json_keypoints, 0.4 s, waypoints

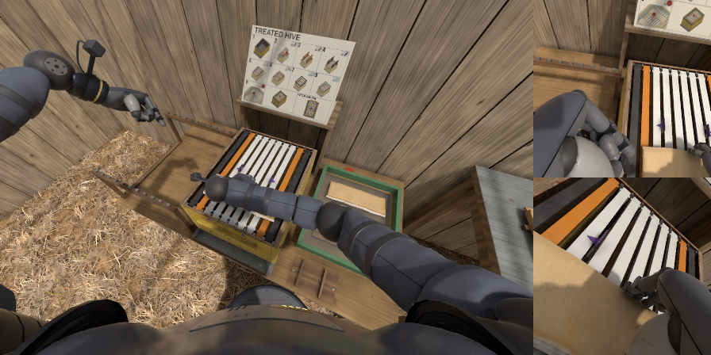R 503 101 287, 0 0 -100, 91 -41 0, 91, tips 15 -4 125, 21 102 126, 4 101 126, -13 101 122, -28 98 105. L 580 311 560, -27 -59 -76, -95 4 30, 0, tips 21 -44 80, 18 -48 125, 6 -43 75, -10 -40 66, -22 -39 60. Base. Head 0 54. Camera 124 1 923, 58 0 -81, 0 -100 0
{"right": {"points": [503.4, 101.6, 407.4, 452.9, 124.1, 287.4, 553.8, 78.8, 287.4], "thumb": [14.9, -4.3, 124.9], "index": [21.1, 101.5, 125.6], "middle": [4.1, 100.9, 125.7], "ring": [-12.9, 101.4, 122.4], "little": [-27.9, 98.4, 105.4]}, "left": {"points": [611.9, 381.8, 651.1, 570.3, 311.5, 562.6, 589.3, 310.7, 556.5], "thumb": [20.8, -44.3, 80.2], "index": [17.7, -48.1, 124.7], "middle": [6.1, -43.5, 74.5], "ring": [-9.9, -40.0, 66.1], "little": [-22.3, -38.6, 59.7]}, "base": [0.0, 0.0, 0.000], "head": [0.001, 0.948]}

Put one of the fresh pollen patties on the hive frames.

{"right": {"points": [504.6, 104.4, 407.3, 461.0, 124.2, 287.3, 548.5, 85.1, 287.3], "thumb": [15.2, 40.8, 122.9], "index": [19.8, 78.6, 128.4], "middle": [3.9, 82.6, 125.1], "ring": [-12.8, 93.7, 123.4], "little": [-27.9, 98.3, 105.5]}, "left": {"points": [611.1, 381.4, 651.6, 569.5, 311.1, 563.0, 588.6, 310.3, 557.0], "thumb": [20.7, -44.4, 80.2], "index": [17.7, -48.1, 124.9], "middle": [6.2, -43.1, 74.8], "ring": [-9.9, -40.0, 66.0], "little": [-21.8, -38.9, 60.5]}, "base": [0.0, 0.0, -0.001]}
